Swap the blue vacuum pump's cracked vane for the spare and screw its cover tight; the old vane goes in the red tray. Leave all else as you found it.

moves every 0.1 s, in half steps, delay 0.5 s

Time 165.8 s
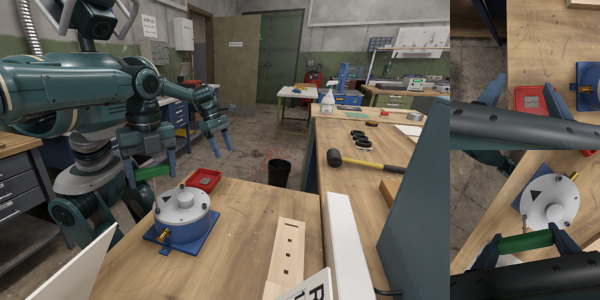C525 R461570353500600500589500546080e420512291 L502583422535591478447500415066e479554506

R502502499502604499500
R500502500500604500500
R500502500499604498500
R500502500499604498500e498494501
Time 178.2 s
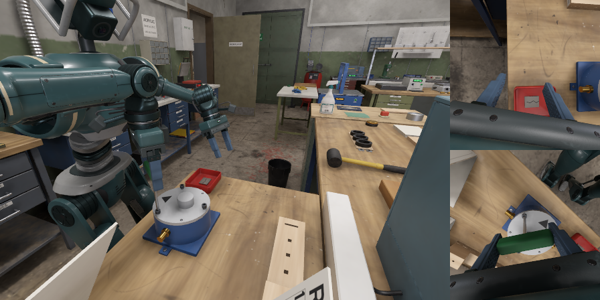C525 R461569353500600500447500585080e419515290 L502583422535591478447500415066e479554506

hold
hold
R501502502500546500500
R501502502500592500500
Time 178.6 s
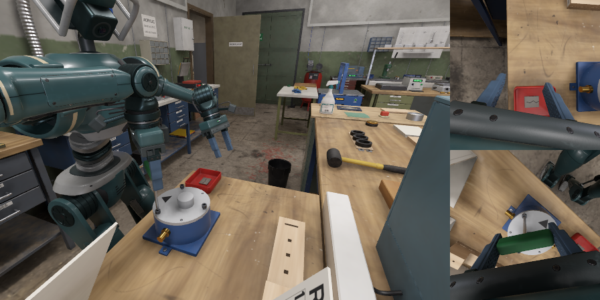C525 R461569353500600500447500585080e419515290 L502582422535591478447500415066e479554506

R501502502502608499500e498492501
R501502502502608499500
R501502502502610499500
R501502502502610499500
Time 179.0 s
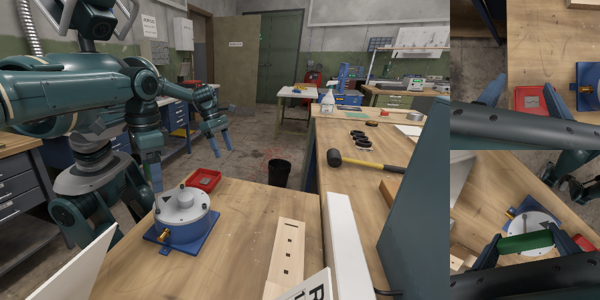C525 R461570352500600500451500587080e419515290 L502582422535591478447500415066e479554506

R501502502502610499500e498496501
R501502502502608499500
R501502502502608499500
R501502502502610499500
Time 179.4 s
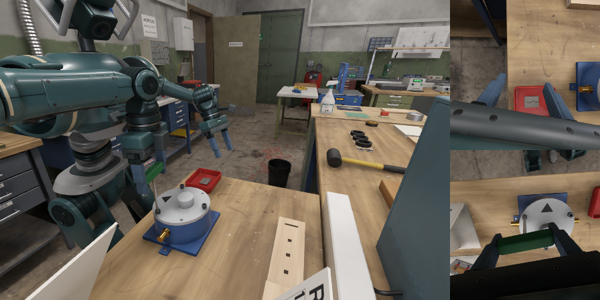C525 R461570353500600499528501596080e420514290 L502582422535591478447500415066e479554506

R501502502502610499500e498494501
R501502502502610499500
R501502502502608499500
R501502502502608499500
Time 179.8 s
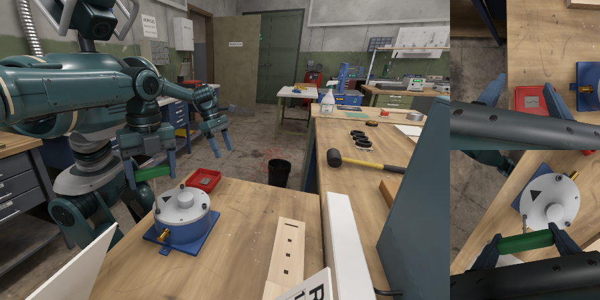C525 R461570353500600499589500545080e420514291 L502583422535591478447500415066e479554506

R501502502502610499500e495494498
R500502500501610497500
R500502500501610497500
R500502500501610497500
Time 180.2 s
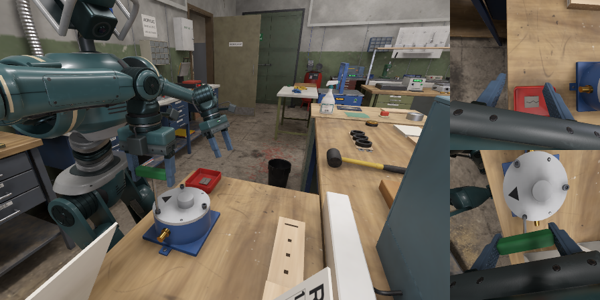C525 R462570352500600499594500465080e420513291 L502582422535591478447500415066e479554506

R501502502502610499500e498494501
R501502502502608499500
R501502502501608497500
R500502500501610497500
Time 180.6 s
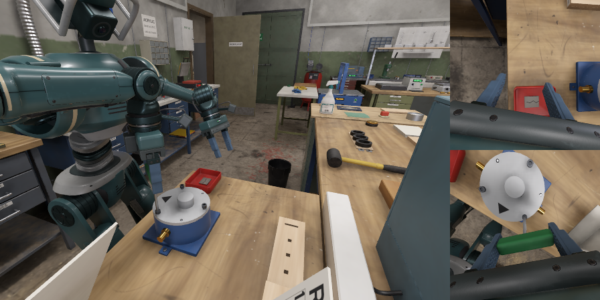C525 R461571352500600499539499408080e420512291 L502583422535591478447500415066e479554506

R500502500501610497500e496494502
R501502502502610499500
R501502502500608500500
R501502502500602500500
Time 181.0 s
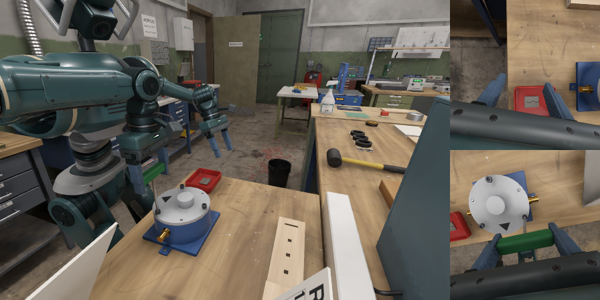C525 R461571352499600500459499409080e419511291 L502582422535591478447500415066e479554506

R501502502501564497500
R500502500501522497500
hold
hold
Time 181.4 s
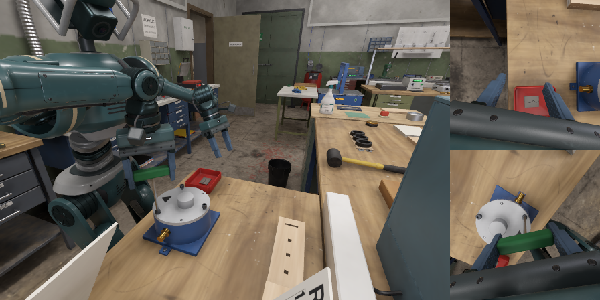C525 R461571352499600500405499468080e419510291 L502583422535591478447500415066e479554506

R501494502500484500500
R500488500500462500500e499492503
R502488499500430500500e495494498
R502494499503404501500e498500501
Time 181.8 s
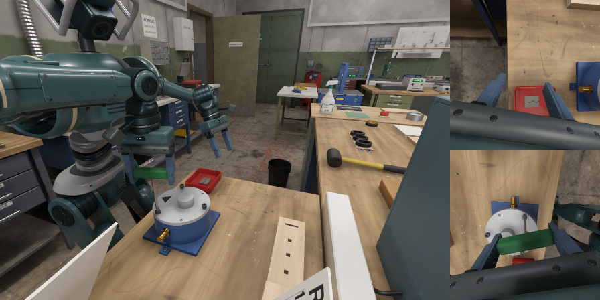C525 R461571352500600500400500506080e419511291 L502582422535591478447500415066e479554506

R502498499501396502500
R502498499500396500500
R500500500500398500500
R500500500500398500500e500502500
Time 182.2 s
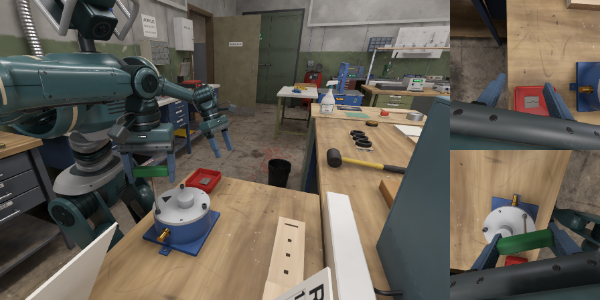C525 R461569352500600500401500486080e419510291 L502583422535591478447500415066e479554506

R500500500500398500500
R501498502500398500500
R501500502500398500500
R500500500501398502500e500498500
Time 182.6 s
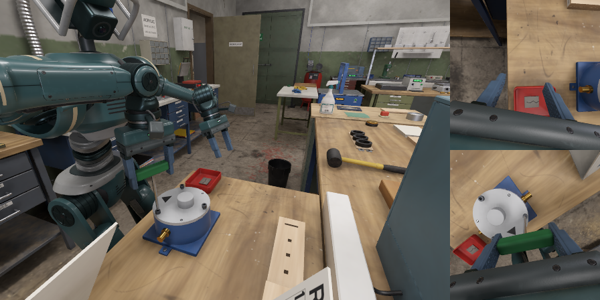C525 R462569352500600500439500421080e419511291 L502582422535591478447500415066e479554506

R500500500501398502500
R503500501500396500500
R501500502500396500500
R500498500500398500500
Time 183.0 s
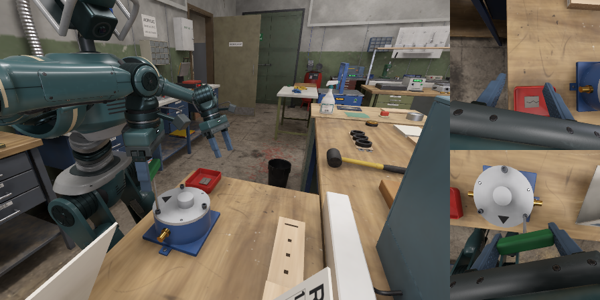C525 R462569352500600500510500401080e419512291 L502583422535591478447500415066e479554506

R498500501501398502500e500500500
R498500501501398502500
R501500502500398500500
R500500500500398500500
